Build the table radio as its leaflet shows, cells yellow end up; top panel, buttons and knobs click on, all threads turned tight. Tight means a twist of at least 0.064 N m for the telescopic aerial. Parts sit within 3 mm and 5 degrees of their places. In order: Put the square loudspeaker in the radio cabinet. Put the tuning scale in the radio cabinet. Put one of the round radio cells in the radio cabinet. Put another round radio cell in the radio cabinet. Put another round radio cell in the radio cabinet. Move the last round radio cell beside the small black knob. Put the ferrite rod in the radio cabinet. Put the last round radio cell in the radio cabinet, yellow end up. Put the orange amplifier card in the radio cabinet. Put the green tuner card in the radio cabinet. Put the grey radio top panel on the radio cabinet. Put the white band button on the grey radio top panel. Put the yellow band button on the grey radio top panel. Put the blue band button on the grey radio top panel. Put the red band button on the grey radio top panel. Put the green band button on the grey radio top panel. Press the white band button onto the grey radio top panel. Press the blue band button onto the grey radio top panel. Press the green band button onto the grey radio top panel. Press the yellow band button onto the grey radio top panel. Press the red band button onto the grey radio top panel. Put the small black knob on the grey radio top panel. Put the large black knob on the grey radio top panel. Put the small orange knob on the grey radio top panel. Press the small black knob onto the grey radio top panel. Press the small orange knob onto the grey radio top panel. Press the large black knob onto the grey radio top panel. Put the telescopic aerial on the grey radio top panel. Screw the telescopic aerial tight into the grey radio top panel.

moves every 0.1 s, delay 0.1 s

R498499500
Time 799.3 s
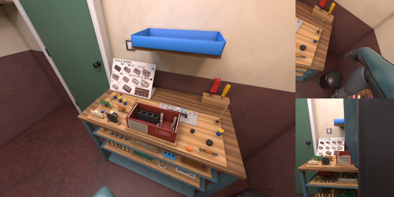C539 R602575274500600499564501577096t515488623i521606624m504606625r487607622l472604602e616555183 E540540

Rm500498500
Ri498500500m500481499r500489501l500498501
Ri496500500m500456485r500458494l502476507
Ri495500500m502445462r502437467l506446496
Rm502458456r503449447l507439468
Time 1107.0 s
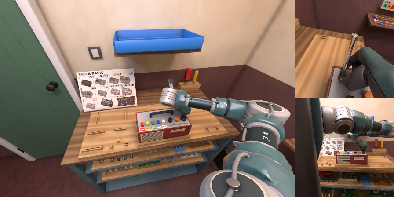C540 R549619369501589545600502493003t516534624i517558626m507545563r490543556l478541551e594570310 E469540

R499498497500500500500
Rt504519493i503479491
R500498498499498499500t501507498i500492497
R501498498497495498500t500499500i500501500
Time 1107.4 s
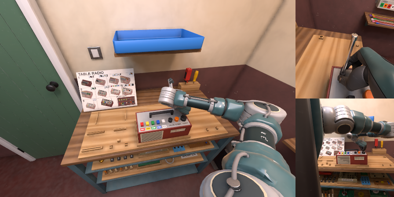C540 R549619369502589545600502492003t517534624i517558626m507545563r490543556l478541551e593570310 E469540

R502498498497485498500
R502499498499474499500t500499499i501502500
R504499499500461500500t499499500i500502500
R504499500500452501500t499495500i499507500m500500502r500499501l500499501
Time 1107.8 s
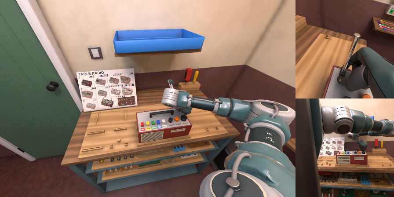C539 R550619369493591542598500518007t517531624i517560626m507545563r490543556l478541551e601562303 E469540

R503498501500448500500t498494500m500499505r500497503l501499504
R502498501500448500500t498495500m500500506r500498506l500499503
R501499501500450500500t499500500i499501499m500499507l501499505e514461463
R501499501500452501500m500501504r500500503l501499504
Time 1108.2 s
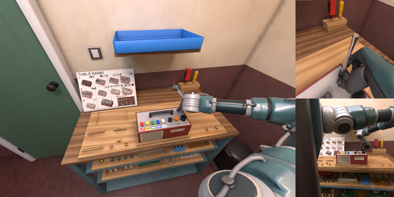C539 R550619369467591525563501578016t515525624i516567626m507545568r490540560l478540554e610544287 E469540

R501498502500461501500m500500502r500500502l501499504
R501498502501474501500m500500502r500500502l500500502
R500498501501482501500r500500502l500500502
R499499500501485500500r500500502
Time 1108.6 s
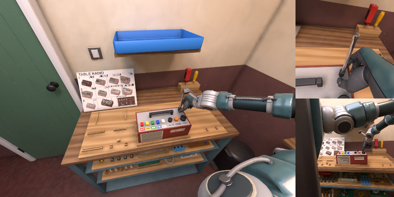C539 R549619369458591507519502598013t515527624i515567625m507544572r490540564l479539559e610537284 E469540

R499499500501486500500m500500502r500500502
R500499500500487500500e494490507
R501499500500487500500
R500499500500487500500
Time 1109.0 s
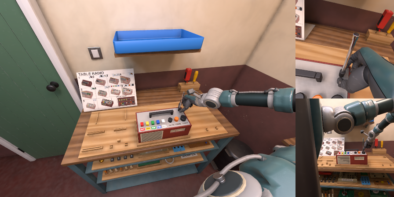C539 R550619370457590498499502600013t515527624i515567625m507544574r490540566l479539560e608533286 E469540

R498500500501484500500
R497500499500479500500
R497499499500477500500
R496499500500477501500
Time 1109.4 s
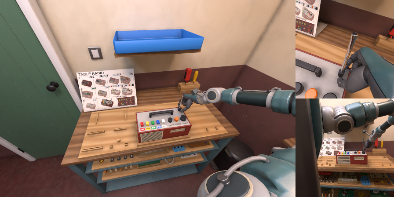C539 R550619370459590487475502597013t515527624i515567625m507544574r490540566l479539560e611543286 E469540

R497499501500473500500
R497499501500463500500
R497499502501453500500
R495499502501448501500
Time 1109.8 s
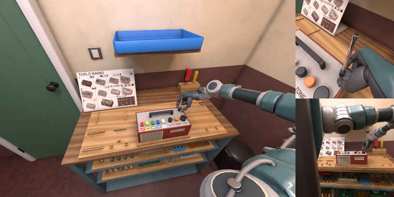C539 R549619370468590471435501576013t515527624i515567625m507544574r490540566l479539560e607554295 E469540

R495499500500448500500
R496500498500453500500
R497500498500461500500
R499499497500475499500
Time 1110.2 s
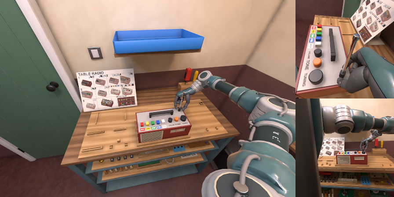C540 R549619370492590457401499517013t515527624i515567625m507544574r490540566l479539560e592567312 E469540

R500499497500488499500
R501499497500496499500
hold
hold
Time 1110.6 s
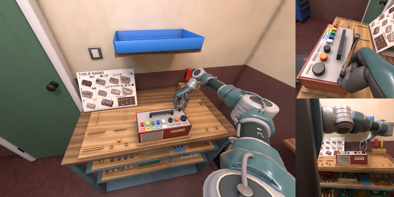C539 R549618370500590456400500500013t515527624i515567625m507544574r490540566l479539560e589568315 E469540

R499500499500500499500
R498500499500500498500t500504500i500497500
R498500498500501499500
Ri500496500
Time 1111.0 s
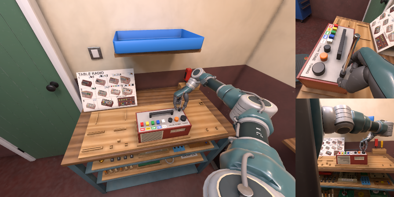C539 R549619370501590456400501500011t516529624i515565625m507544574r490540566l479539560e589568315 E469540

R500499498500503500500t499503500i500496500
R500499499500506500500t499503500i500496500
R501499498500514500500t499504500i500496500
R502500498500524500500t500499500i500496500
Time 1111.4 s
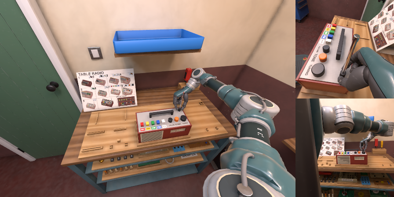C539 R549619370498590456400501507006t515532624i516561625m507544574r490540566l479539560e592567313 E469540

R503500497500537500500i500498500
R503499497500548500500t502510497i502491497m500499499r500500499l500500499
R504499496500554501500t502522493i503481492m500500497r500500497l500500497
R503499495501553501500t503529489i505474488l501500497e528461454
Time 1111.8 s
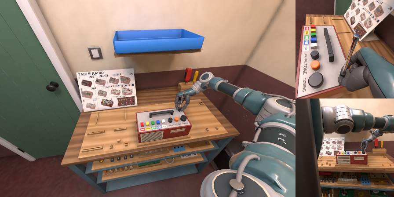C539 R549619370476590463419502558003t515533624i516559625m507544574r490540565l479539559e606555297 E469540

R503499496501545501500t503526489m500500497r500500497e517468465
R502499496500535500500i505474487m500500497r500500497l501501497e509476477
R502500497500530500500m500500497e503476486
R502499497500527500500t504524490i505474488m500500497r500500497
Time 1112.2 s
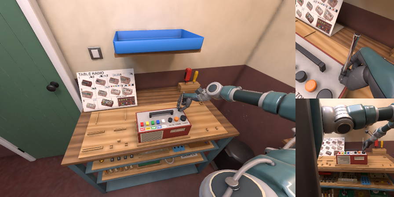C539 R549619370459590483465502594001t514535623i516559625m507544570r490540561l479540556e611543286 E469540

R501499497500520500500m500500497r500500497l500500498
R501499498500514500500
R501498498501511500500i505474487m500500497r500501498l500500498
R501499498500510499500e491479506
